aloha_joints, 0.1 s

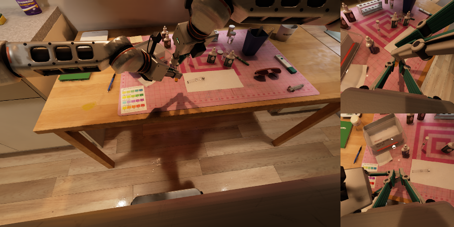R joints 111 34 -94 112 -134 85 -143, 641 -98 167, 49 19 -85, 34 -94 -1, 16. L joints 99 22 -99 100 -130 40 -157, 640 -98 103, 39 -66 -64, -87 -50 -1, 12. Torso joints 192. Camera 177 -9 503, 55 -7 -83, -13 -99 0
[1.735, 0.380, -1.725, 1.739, -2.265, 0.703, -2.742, 0.09, 1.939, 0.599, -1.637, 1.951, -2.344, 1.484, -2.491, 0.11, 0.192]

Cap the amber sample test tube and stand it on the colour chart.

[1.734, 0.377, -1.728, 1.738, -2.266, 0.706, -2.742, 0.00, 1.936, 0.598, -1.638, 1.946, -2.340, 1.484, -2.493, 0.17, 0.192]
